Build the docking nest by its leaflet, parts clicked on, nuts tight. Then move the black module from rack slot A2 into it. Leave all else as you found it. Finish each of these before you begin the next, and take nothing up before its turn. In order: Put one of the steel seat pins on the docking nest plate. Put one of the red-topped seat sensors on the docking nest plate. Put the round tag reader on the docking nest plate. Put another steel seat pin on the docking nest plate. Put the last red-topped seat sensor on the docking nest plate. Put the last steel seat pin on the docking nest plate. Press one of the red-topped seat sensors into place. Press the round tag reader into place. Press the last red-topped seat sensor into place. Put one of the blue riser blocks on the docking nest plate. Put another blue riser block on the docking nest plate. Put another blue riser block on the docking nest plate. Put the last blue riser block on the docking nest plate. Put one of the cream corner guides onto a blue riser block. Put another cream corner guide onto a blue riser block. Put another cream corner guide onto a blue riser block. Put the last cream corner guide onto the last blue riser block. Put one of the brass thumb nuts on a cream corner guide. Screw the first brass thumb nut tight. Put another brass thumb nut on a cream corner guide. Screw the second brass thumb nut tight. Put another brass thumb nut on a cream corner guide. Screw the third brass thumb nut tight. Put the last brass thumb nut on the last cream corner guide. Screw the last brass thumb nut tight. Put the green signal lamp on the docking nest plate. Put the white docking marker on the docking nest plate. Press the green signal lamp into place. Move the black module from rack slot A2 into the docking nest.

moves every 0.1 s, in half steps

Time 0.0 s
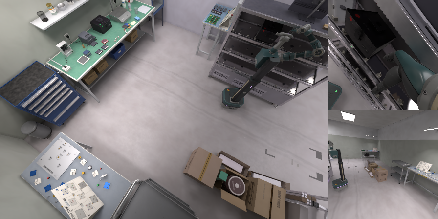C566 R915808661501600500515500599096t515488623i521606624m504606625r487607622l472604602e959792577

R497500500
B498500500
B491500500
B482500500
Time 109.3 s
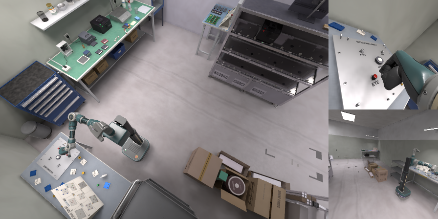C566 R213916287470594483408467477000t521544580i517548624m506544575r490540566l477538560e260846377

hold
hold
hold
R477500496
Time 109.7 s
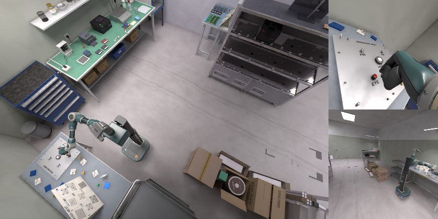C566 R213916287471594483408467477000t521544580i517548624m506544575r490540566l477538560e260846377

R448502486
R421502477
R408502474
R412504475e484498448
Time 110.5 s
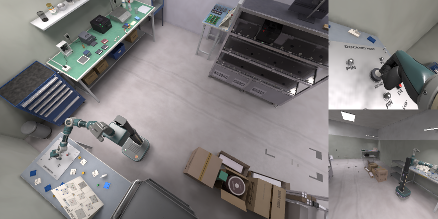C566 R188922281471594483408467477000t521544580i517548625m506544575r490540566l477538560e256846363

R503526503
R503522500
R504524501
R504524501
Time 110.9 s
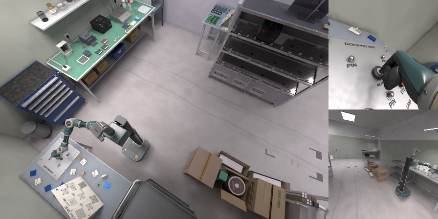C566 R188925281470594482409466478000t521544580i517547624m506544575r490540566l477538560e256848361

R504532501
R501534501
R501528501
R501510501
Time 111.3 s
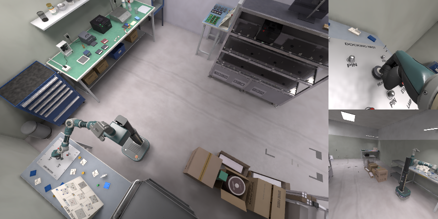C566 R188925281469593481409465478000t521544580i517548625m506544575r490540566l477538560e256849360

R501488501
R500462500
R503438500e503478521
R507450501e501478511
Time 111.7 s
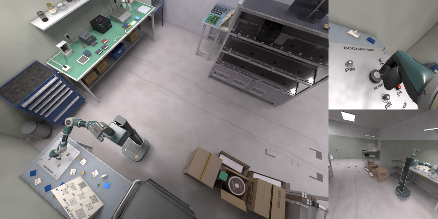C566 R187919280471594482408467477000t521544580i517548625m506544575r490540566l477538560e256846363

R506476503e502492504
Re498498496
R501500501
hold
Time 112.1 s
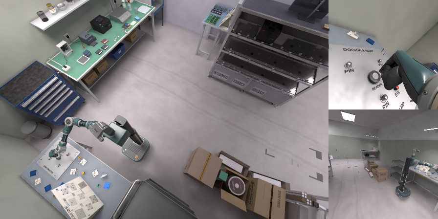C566 R188917281471594483408467477000t521544580i517548625m506544575r490540566l477538560e257845364

hold
R497498527
R489498554
R480498585
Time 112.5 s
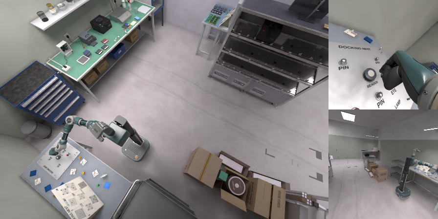C566 R187917285471594483408467477000t521544580i517548625m506544575r490540566l477538560e257845368

R478496596
R478500593
R483508576
R490518547
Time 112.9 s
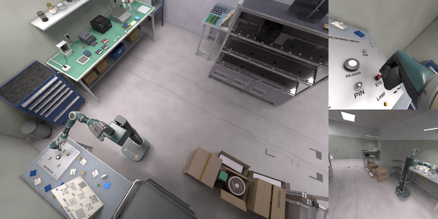C566 R182918305470594482408467477000t521544580i517548625m506544575r490540566l477538560e262845380

R497526524
R502528507
R503526503
R503524500
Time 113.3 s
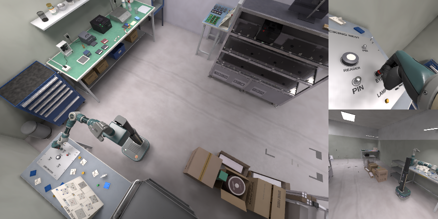C566 R181923306471594482408467477000t521544580i517548625m506544575r490540566l477538560e261846379

R503522500
R504524501
R504530501
R503532503
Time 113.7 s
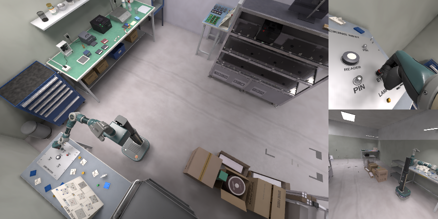C566 R182924306469593481409465478000t521544580i517549625m506544575r490540566l477538560e261846378

R501528501
R500510503i500498499
R499486501
R499460501i501497499
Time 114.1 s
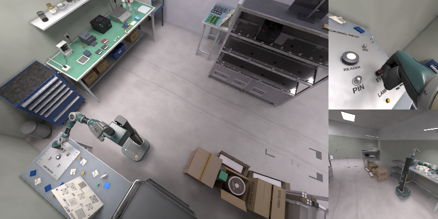C566 R181923306470594482408467477000t521544580i517548624m506544575r490540566l477538560e261846379

R503438500i500499500
R508450500
R507476501
hold
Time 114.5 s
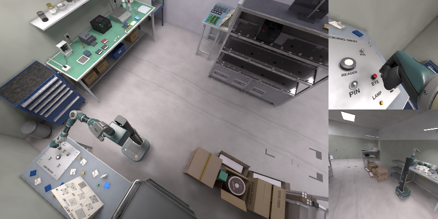C566 R182916307470594483408467477000t521544580i517547624m506544575r490540566l477538560e263845383

Ri500501500
hold
hold
hold
Rt500501506i499509503m500500504
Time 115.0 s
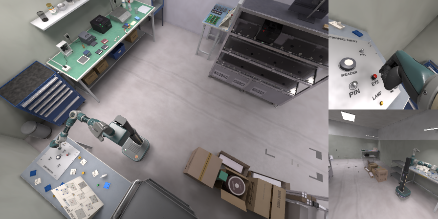C566 R181916306471594483408467477000t521544580i518546624m506544575r490540566l477538560e263845383

Rt498492529i498529505m499502519
Rt494468543i500546503m499523541l501501500
Rt495449534i506546499m500555544
Rt497455515i505531497m500552529
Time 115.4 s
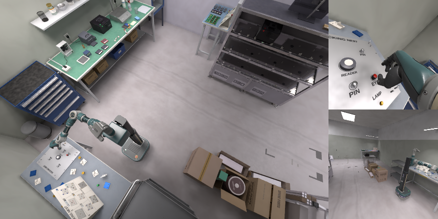C566 R181916306471594483408467477045t516516623i518586629m505566617r490540566l478539560e263845383

Rt500473500i505518496m501534508l501500500
Rt500489498i503510497m501516500
Rt500495499i502507498m501510500
hold
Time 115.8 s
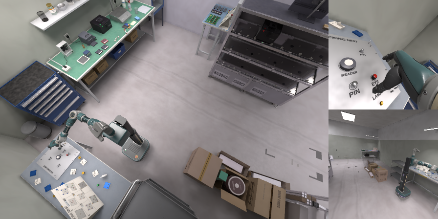C566 R181916306471594483408467477096t515489623i523602626m506604626r490540566l479539560e263845383

Rm500502500
R504494498501498501500t500508501i500497500m500497499
R509476487500488503500t500511501i500490501m500491499
R515460468500478503500t500508501i500488501m500489500
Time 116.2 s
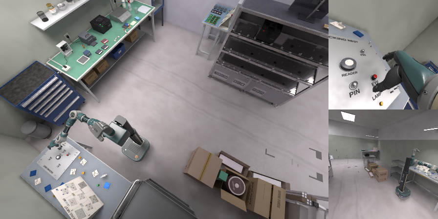C566 R182914305470594482409467474091t515495624i523600625m506602625r490540566l479539560e263845383

R529464438500470503500t500506500i500495500m500495500
R540478407500464506500i500497500m500495500
R549492385500462506500t500504500i501500500m500499500r500500499
R550496378500460506500t500508501i500496500m500495500r500500497l500500498
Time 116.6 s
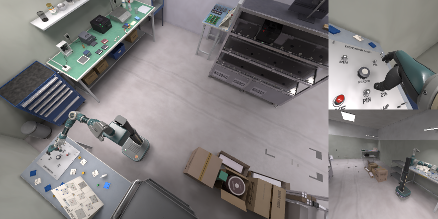C566 R187909292472593477417464457079t515501624i523594625m506595625r490540566l479539560e261845379

R553498378502460504500t500502500i501500500m500499500r500500499l500500499
R553498378502460504500t500499500i500499500m500498500r500500501l500500501
R554498377500460506500i500501500l500500501
R553498378502460507500
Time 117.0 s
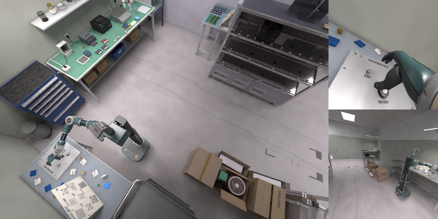C566 R198909263477593470436462433075t515503625i524592626m506593625r490540566l478539560e257845364

R553500378503460505500t500499500
R556496381503460505500t500499500
R569496393505456507500
R584496425505452507500
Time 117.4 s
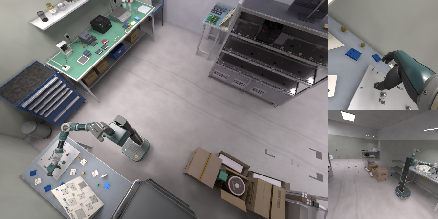C566 R210910238483593467460463416076t515502625i524592626m506592625r490540566l478539560e255840345

R596494492505452507500e508428473
R598496550505458507500e503454538
R589502572504466504500e499482567
R570500557504474501500e500494554
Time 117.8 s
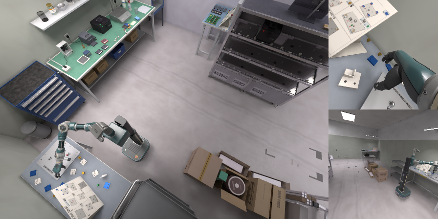C566 R228909241488593465488464408076t515501625i524592626m506592625r490540566l478539560e256830347

R550504540506482500500e501502541
R549504536504482501500e501508541
R553500540504482501500e503510551
R563496543504478501500e504514555
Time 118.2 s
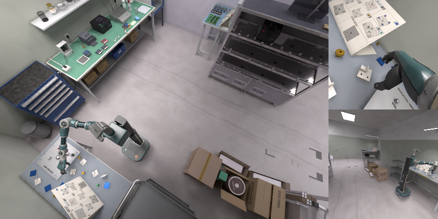C566 R238910249492594466500466406076t515501625i524592626m506592625r490540566l478539560e256831356

R573496547506472503500e506518556
R587496532506468505500e505516542
R606498501506464505500e499516504
R623498468509460505500e493510466
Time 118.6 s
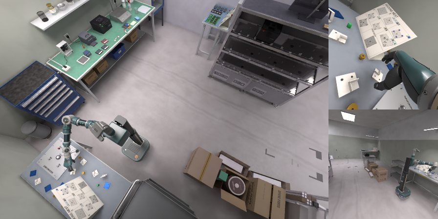C566 R255909254496595468521470407076t515501625i524592626m506592625r490540566l478539560e257833363

R628500448509458505500e490508440
R624498440509460505500e492512423
R624498440509460505500e495516412
R624496440509462505500
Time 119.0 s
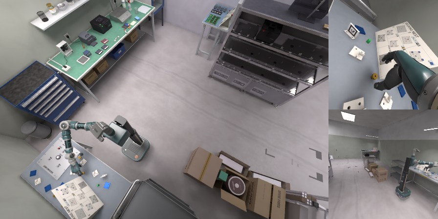C566 R276910244500596474545477414076t515501625i524592626m506592625r490540566l478539560e255834347

R624496437509462505500
R624496437509462505500
R624498437510462504500
R623498438510462504500
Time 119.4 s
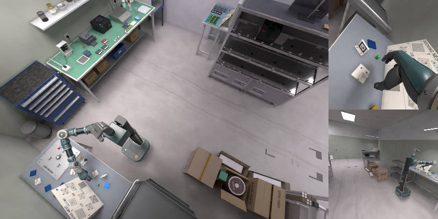C566 R304909230502598482570485430076t515501625i524592626m506592625r490540566l478539560e259832323

R621498437510462504500
R623498438510462504500
R623498438512462505500
R619500440510462507500
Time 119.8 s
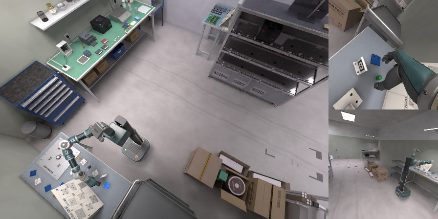C566 R328909217503600491586493450076t515501625i524592626m506592625r490540566l478539560e270834299

R610506443510464507500
R591520455510468504500
R561534471509472502500
R529538486506480503500
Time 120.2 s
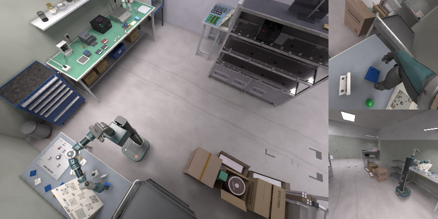C566 R346913208501600499596499471076t515501625i524592626m506592625r490540566l478539560e286841281

R510522495
hold
hold
hold
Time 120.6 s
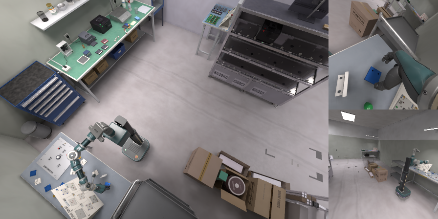C566 R347916207500600500597500475076t515501625i524592626m506592625r490540566l478539560e288843279

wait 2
R501502501
hold
R501500501
R503498500
hold
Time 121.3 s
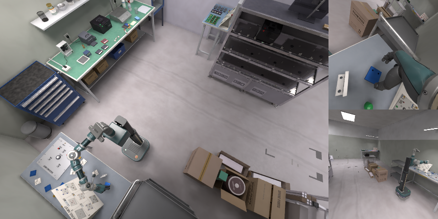C566 R347916207500600500597500475076t515501625i524592626m506592625r490540566l478539560e288843279

R503502500
R501520501
R500544500
R499558501
